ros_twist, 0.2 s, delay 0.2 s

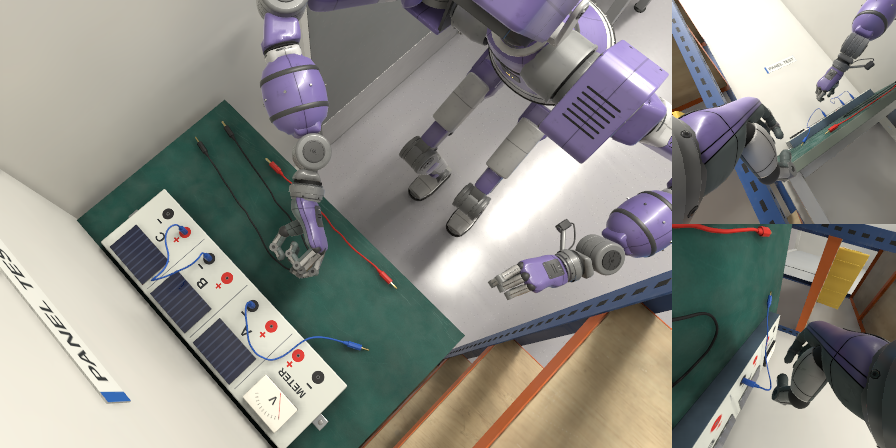R 683 -24 114, 93 -1 -36, 1 100 -2, 10, tips 18 29 106, 18 65 108, 7 44 74, -10 40 66. L 406 280 42, 74 -34 -57, -52 25 -82, 11, tips 18 -29 106, 18 -66 107, 6 -43 74, -10 -40 66. Base. Camera 760 210 1123, -20 -21 -96, -71 70 -1

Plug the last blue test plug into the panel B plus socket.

right_twist: {linear: {x: 0.000, y: 0.000, z: 0.000}, angular: {x: 0.00, y: 0.00, z: 0.00}}
right_gripper: {position: 0.011}
right_thumb: {thumb_x: 0.000, thumb_y: 0.000, thumb_z: 0.000}
right_index: {index_x: 0.000, index_y: 0.000, index_z: 0.000}
right_middle: {middle_x: 0.000, middle_y: 0.000, middle_z: 0.000}
right_ring: {ring_x: 0.000, ring_y: 0.000, ring_z: 0.000}
left_twist: {linear: {x: 0.000, y: 0.000, z: 0.000}, angular: {x: 0.00, y: 0.00, z: 0.00}}
left_gripper: {position: 0.011}
left_thumb: {thumb_x: 0.000, thumb_y: 0.000, thumb_z: 0.000}
left_index: {index_x: 0.000, index_y: 0.000, index_z: 0.000}
left_middle: {middle_x: 0.000, middle_y: 0.000, middle_z: 0.000}
left_ring: {ring_x: 0.000, ring_y: 0.000, ring_z: 0.000}
cmd_vel: {linear: {x: 0.005, y: 0.049}, angular: {z: -0.01}}
